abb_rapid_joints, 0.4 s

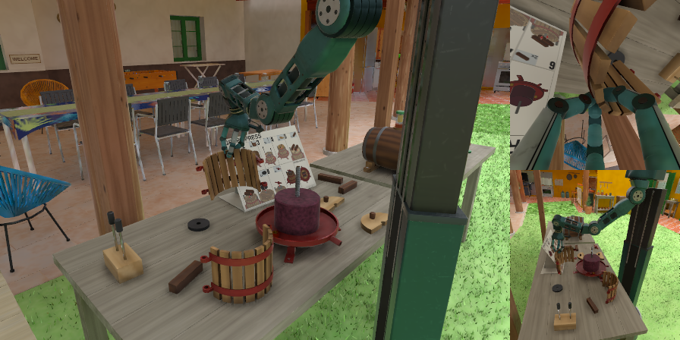R joints 44 41 65 -23 -101 -95, 464 -368 250, 26 17 -95, 64 71 30, 3, tips 0 -5 152, 16 9 152, -5 3 151. Torso joints 811. Base. Camera 94 800 619, 21 -92 -34, -97 -22 -1
MoveAbsJ [44.1,41.2,65.0,-22.6,-100.6,-95.1], vmax, fine, tool0;
g_MoveTo 3.4;
Set_thumb [0.0,-5.2,152.0];
Set_index [16.0,9.3,151.6];
Set_middle [-5.4,3.1,151.3];
Set_torso [811.0];
Set_base [0.0,0.0,0.0];

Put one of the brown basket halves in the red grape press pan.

MoveAbsJ [52.4,39.4,68.4,-15.5,-95.9,-118.4], vmax, fine, tool0;
g_MoveTo 33.3;
Set_thumb [0.0,23.6,130.2];
Set_index [-17.7,-10.6,123.8];
Set_middle [26.5,-15.8,119.5];
Set_base [0.1,0.0,0.0];
